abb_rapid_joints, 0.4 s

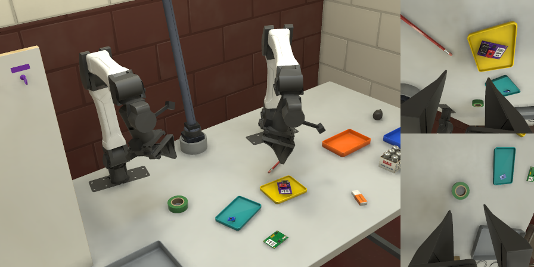R joints 7 -11 104 78 75 60, 281 -191 184, 13 27 -95, 77 58 27, 56. L joints 23 5 103 72 70 -92, 326 170 99, -13 -31 -94, 91 -42 1, 69. Camera 1344 -500 875, -81 32 -49, 40 91 -6
T_ROB_R: MoveAbsJ [7.2,-11.4,103.7,77.8,75.3,60.4], vmax, fine, tool0;
T_ROB_R: g_MoveTo 55.9;
T_ROB_L: MoveAbsJ [23.0,5.2,103.1,71.9,70.3,-91.9], vmax, fine, tool0;
T_ROB_L: g_MoveTo 69.1;

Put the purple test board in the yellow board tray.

T_ROB_L: MoveAbsJ [23.0,2.3,104.6,74.4,70.3,-91.9], vmax, fine, tool0;
T_ROB_L: g_MoveTo 69.0;
